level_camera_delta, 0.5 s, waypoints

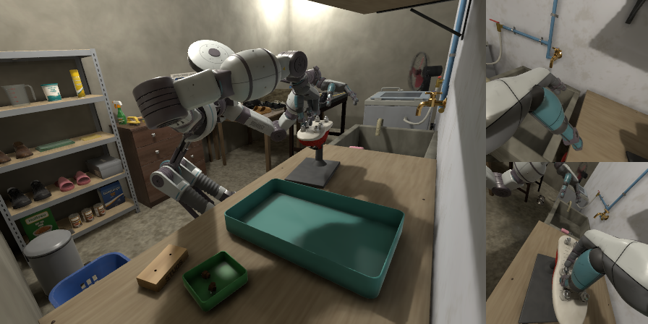R 234 243 975, 1 100 -1, 76 0 64, 10, tips 21 36 153, 23 79 155, 8 54 91. L 513 245 1363, 1 68 -73, -100 3 2, 119, tips 21 13 152, 30 -130 154, 6 -130 154. Camera 467, -3 37 93, 100 8 0

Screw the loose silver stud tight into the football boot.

R501500501501442501493t500506500i500494500m500501501 L500500500
